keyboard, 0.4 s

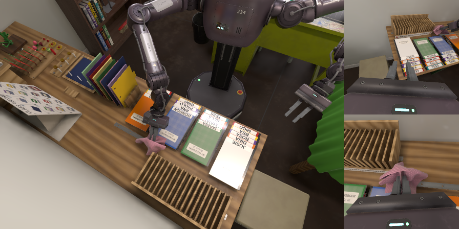R -157 857 292, -24 73 -64, -94 0 35, 4. L 418 714 316, -60 62 -50, -65 -1 76, 24. Base. Camera 950, -7 90 43, 100 8 0

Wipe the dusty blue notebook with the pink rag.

R> d49 f1 w3 q4 x4
